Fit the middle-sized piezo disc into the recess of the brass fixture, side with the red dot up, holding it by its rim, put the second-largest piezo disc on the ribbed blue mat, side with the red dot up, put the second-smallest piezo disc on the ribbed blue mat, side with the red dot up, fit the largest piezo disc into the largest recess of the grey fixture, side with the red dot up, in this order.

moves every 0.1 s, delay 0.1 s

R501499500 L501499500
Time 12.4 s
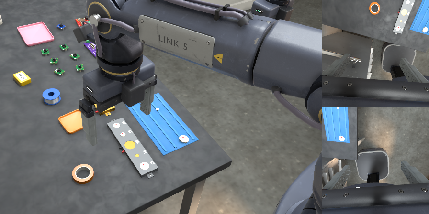C544 R573622436500600500574500567110e646547415 L490617357500600500574500567110e551548309

L501502503
L500507509500500500460
L499515518501500500460
L498523527501501501460
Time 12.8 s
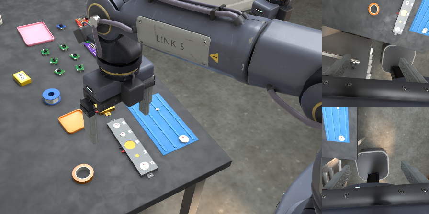C544 R573622436500600500574500567110e646547415 L489620359500600500574500567099e550548310

L497530534502501501460
L496534539503501502461
L495535541504501502500
L496535542504502502500
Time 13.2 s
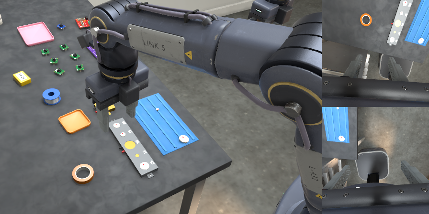C544 R573622436500600500574500567110e646547415 L487634376499600503576499566042e541552321

L496535542504502502500
L496535542504502502500
L496536542504501502500
L495536542505501502500
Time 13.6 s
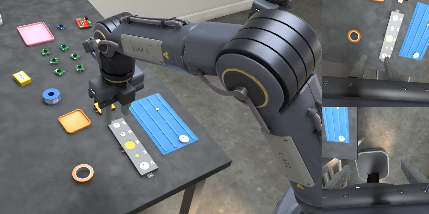C544 R573622436500600500574500567110e646547415 L485648391497600508577497564038e534557330

L495535541505502502500
L495534541504502502500
L496537541504502502500
L496539537504501502500
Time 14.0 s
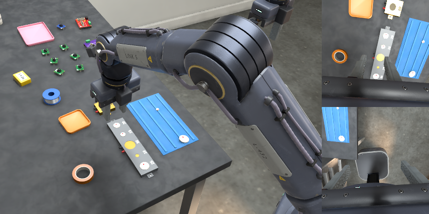C544 R573622436500600500574500567110e646547415 L482663409495599513579496562038e527567343

L497541531504501502500
L497542524503501502500
L498535515
R501500499 L499524508
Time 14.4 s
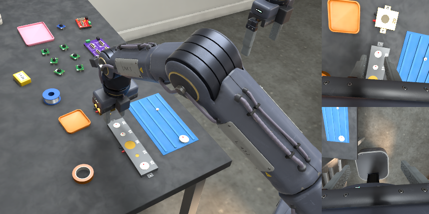C544 R573622436500600500574500567110e646547414 L480682421493598517580495560038e521582356

L499512504
L500505501
hold
hold
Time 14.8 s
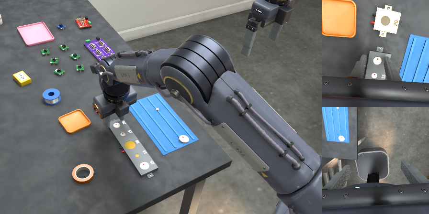C544 R573622436500600500574500567110e646547414 L480686422493598518580495560038e521584358

hold
hold
hold
L502498499
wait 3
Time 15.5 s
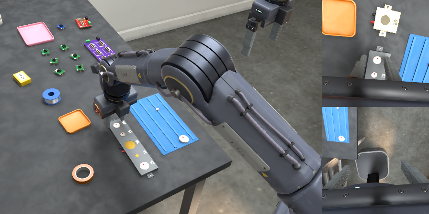C544 R573622436500600500574500567110e646547414 L480685422493598518580495560038e521584357

L500503500
L500507500
L500508499501500500500
L500506499
L499503498
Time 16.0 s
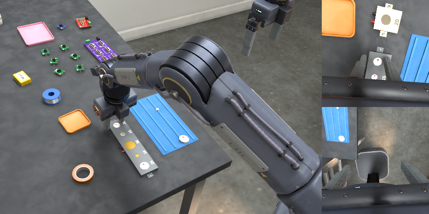C544 R573622436500600500574500567110e646547415 L480688422493598518580495560038e520585358

L497500497
hold
L498499498499500501495
L499499498497500504500
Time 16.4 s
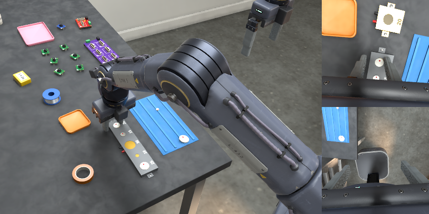C544 R573622436500600500574500567110e646547414 L479689422493598519580494560039e520586358

L499499498496500506500
L499498498496500505500
R501499499 L498499497498500503495
hold
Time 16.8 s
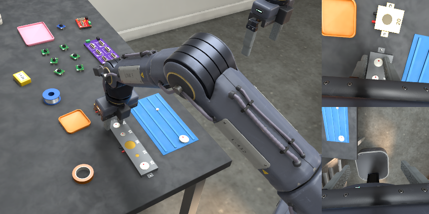C544 R573622436500600500574500567110e646547414 L480688423488598515580501560031e522585361

L497500496499500501495
L498500497499500500500
L497500497500500500495
L499500498
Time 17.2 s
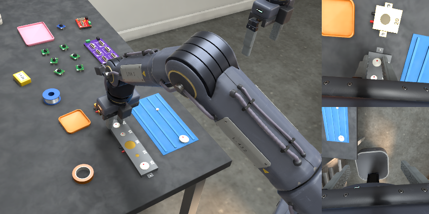C544 R573622436500600500574500567110e647546414 L481688423489598515580500560024e522585361

L499500498500499500495
L500499499
L500499499500500501495
L500499499500500500500
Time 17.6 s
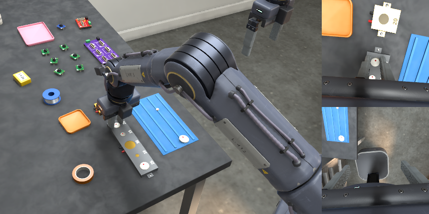C544 R573622436500600500574500567110e647547414 L481688423490598516580499560020e522585361

L500499499501500499495
L501498499501500499504
L503498500500500500500
L504499501
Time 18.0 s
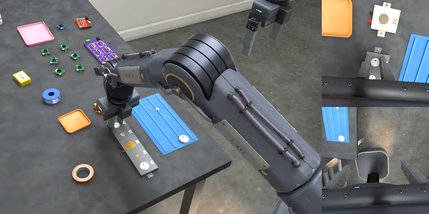C544 R573622436500600500574500567110e647546414 L481688423491598517580497560019e522585360

L505499503
R500500499 L503499502500500501500
hold
hold
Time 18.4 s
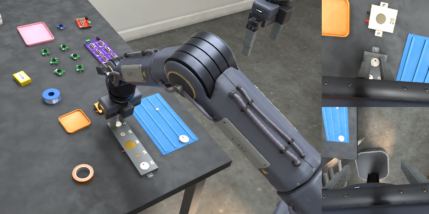C544 R573622436500600500574500567110e647546414 L482688424490598516580498560019e523585361

R501499499
L501499499500500500505
L501497499
L501494500
L498487504
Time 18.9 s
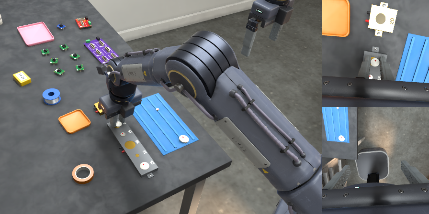C544 R573622436500600500574500567110e647546414 L482688424490598516580498560019e523584361

L494483509
L486485521
L478490532499500501500
L475497536
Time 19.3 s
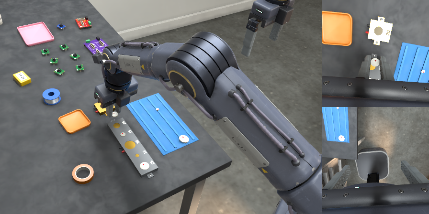C544 R573622436500600500574500567110e647546414 L478682431490598516580498560019e523586362

L478502533
L484506523
L491508512
L497505504
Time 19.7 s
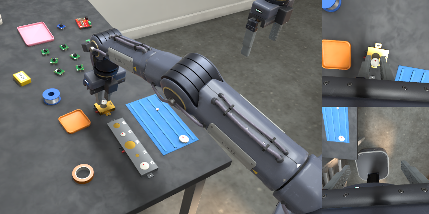C544 R573622436500600500574500567110e647546414 L469684442489598515580499560019e522604373

hold
hold
L501503499
L501507499
L501508499500500501500
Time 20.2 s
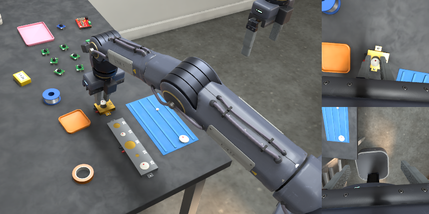C544 R573622436500600500574500567110e647546414 L469686443489598515580500560019e522608374

L500506499500500501510
L501503499500500500504
L501501499500500500500
L503499500
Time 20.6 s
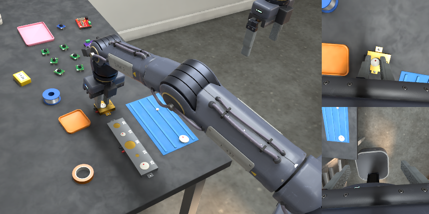C544 R573622436500600500574500567110e647546414 L469688443488598515580500560022e522608374

L504498501
L504498502
hold
L501499499
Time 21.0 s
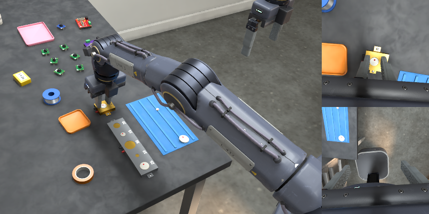C544 R573622436500600500574500567110e647546414 L470688443488598515580500560023e523608375

L499498498
L499498498
L500499498
hold
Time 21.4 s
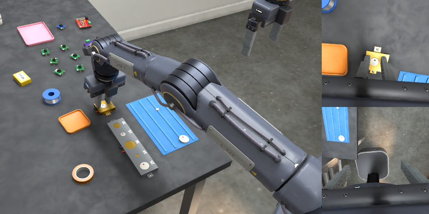C544 R573622436500600500574500567110e647546414 L469688443488598515580500560023e523608375

hold
L502492498
L503486495500500500517
L509484484499500499500
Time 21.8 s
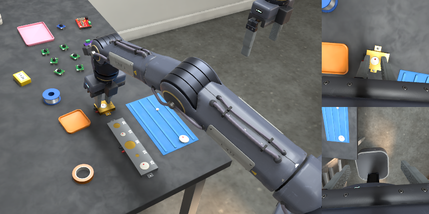C544 R573622436500600500574500567110e647546414 L469686443488598515580500560023e523607374

L517486471499500498500
L523491459498500497500
L525496454497500496500
L527500451497500496500
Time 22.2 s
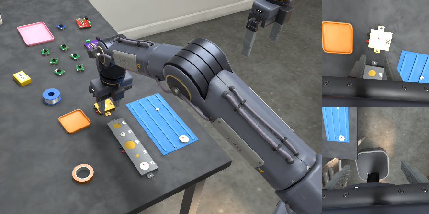C544 R573622436500600500574500567110e647546414 L477682430491599513580499560040e522591366

L527500452497501496500
L527500451497501496500
L527499453497500495500e501478472
L527499452496500495500e502479472
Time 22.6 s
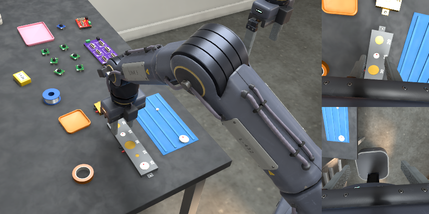C544 R573622436500600500574500567110e646547414 L488682410497599510580497560040e524577354

L526500454497500496500e503482474
L525501456497500496500
L522503461498500497500
R501499500 L515507474
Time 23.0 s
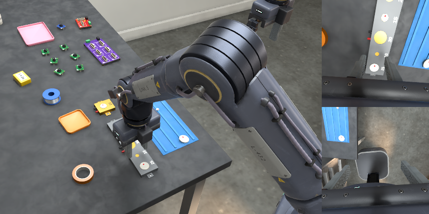C544 R573622436500600500574500567110e646547415 L500683390503600506580494560040e526567341

L508510486499500499500
L503507495
hold
hold
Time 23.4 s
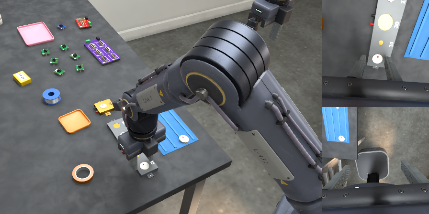C544 R573622436500600500574500567110e646547415 L502686387504600505580494560040e526567340

hold
L501503500
L502507500
L502508499
L501506499
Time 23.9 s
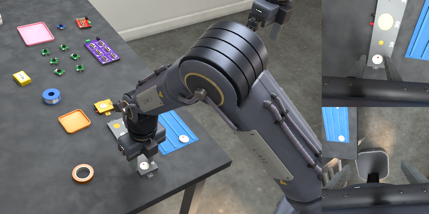C544 R573622436500600500574500567110e646547415 L502688387504600505580494560040e525569341

L499503498
L497501497
L498498497
hold
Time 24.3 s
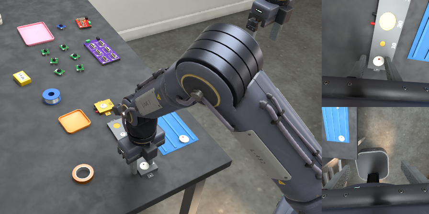C544 R573622436500600500574500567110e646547414 L502689386504600505580494560041e524569341

L499498498
hold
L498500498
L498500498499500501495
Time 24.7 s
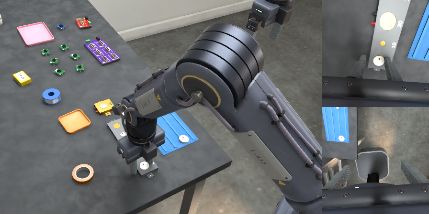C544 R573622436500600500574500567110e646547415 L502689386504600505580493560041e524569341

L498500498497500504500
L498499498495500507500
L497499497496500507495
hold
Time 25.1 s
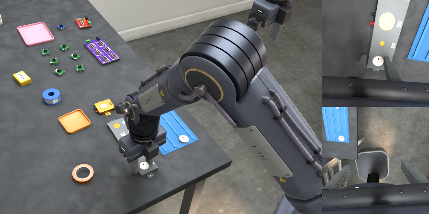C544 R573622436500600500574500567110e646547415 L502689387499600501580500560034e527568345

L496500496499500502495
hold
L496500496499499501495
L497500496499499500500
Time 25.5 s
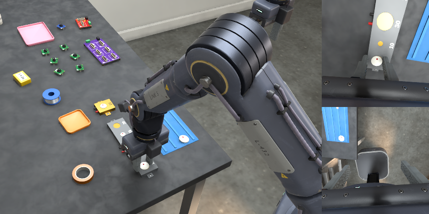C544 R573622436500600500574500567110e646547415 L502689387498600501580501560031e528568345

L497500497500500500495
L498500497500500500500
L499499497500500501496
L500499498
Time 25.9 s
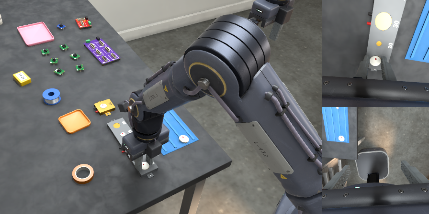C544 R573622436500600500574500567110e646547415 L503689388500600502580499560025e527568345

L500499498500500500495
L500499499501500499500
L501499499501500499504
L502499500
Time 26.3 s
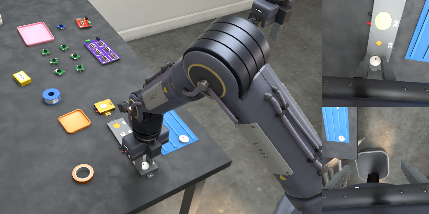C544 R573622436500600500574500567110e646547414 L503689388500600503580498560024e527568344

L504499501499500500500
L504499502
L503499502
hold
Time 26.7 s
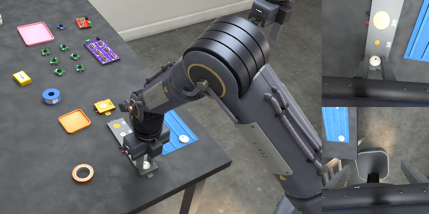C544 R573622436500600500574500567110e646547414 L504689388501600502580498560024e527568345

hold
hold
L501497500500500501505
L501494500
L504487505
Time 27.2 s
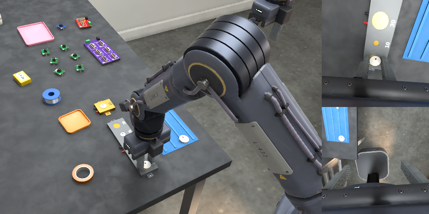C544 R573622436500600500574500567110e646547414 L504689388500600502580498560024e527568345

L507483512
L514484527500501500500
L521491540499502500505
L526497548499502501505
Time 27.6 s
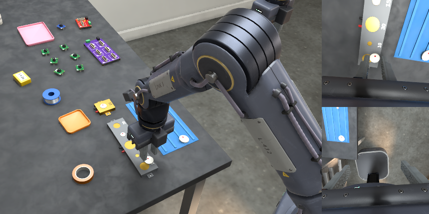C544 R573622436500600500574500567110e646547415 L508683396500600502581499559020e531566349

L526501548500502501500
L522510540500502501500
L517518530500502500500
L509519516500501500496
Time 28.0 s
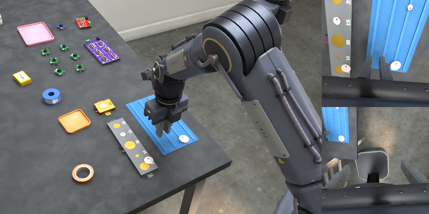C544 R573622436500600500574500567110e646547414 L516684413499600501582500557015e535570360

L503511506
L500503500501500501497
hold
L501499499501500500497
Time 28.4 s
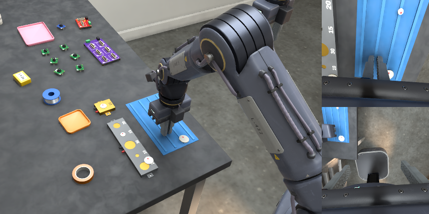C544 R573622436500600500574500567110e647547414 L518689418499600501583500556007e535574365

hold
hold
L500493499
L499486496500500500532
